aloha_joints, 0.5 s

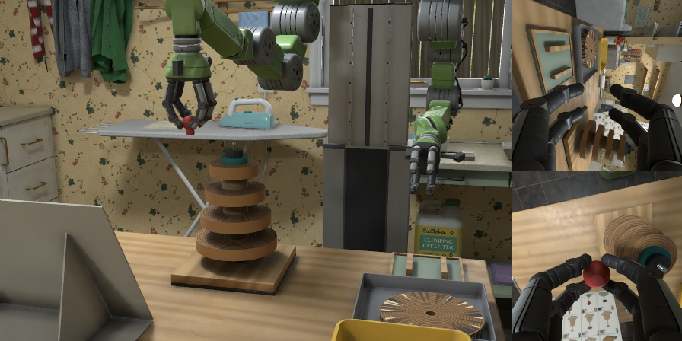R joints 14 39 66 12 112 157 18, 615 -330 1179, 0 0 -100, 17 99 0, 11, tips 19 -13 146, 18 14 146, -18 13 146, -18 -14 146. L joints -8 -64 39 114 165 17 7, 433 162 1029, 96 -8 -28, 28 -2 96, 32, tips 18 24 146, 18 -24 146, -18 -24 147, -18 25 147. Torso joints 797. Base. Camera 1856 138 1391, -94 -25 -24, -25 97 -2
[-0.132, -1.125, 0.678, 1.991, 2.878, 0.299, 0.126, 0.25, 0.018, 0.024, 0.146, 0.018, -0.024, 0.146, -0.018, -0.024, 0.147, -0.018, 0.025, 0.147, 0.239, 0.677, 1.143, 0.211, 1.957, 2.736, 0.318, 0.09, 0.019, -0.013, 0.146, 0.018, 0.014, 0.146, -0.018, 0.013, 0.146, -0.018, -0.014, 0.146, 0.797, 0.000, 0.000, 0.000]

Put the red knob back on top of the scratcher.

[-0.133, -1.127, 0.679, 1.992, 2.882, 0.299, 0.122, 0.25, 0.018, 0.023, 0.146, 0.018, -0.024, 0.146, -0.018, -0.024, 0.147, -0.018, 0.025, 0.147, 0.062, 0.772, 1.017, 0.241, 1.961, 2.736, 0.349, 0.00, 0.019, -0.008, 0.143, 0.018, 0.003, 0.142, -0.018, 0.003, 0.142, -0.018, -0.004, 0.142, 0.797, 0.000, 0.000, 0.000]
